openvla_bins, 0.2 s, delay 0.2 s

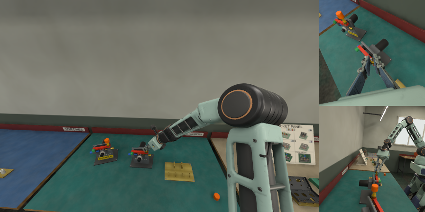R -88 281 716, -53 53 66, 55 -37 75, 12. Base. Camera 770, 0 -90 -44

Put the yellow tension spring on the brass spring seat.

128 128 128 128 128 128 51 128 128 128
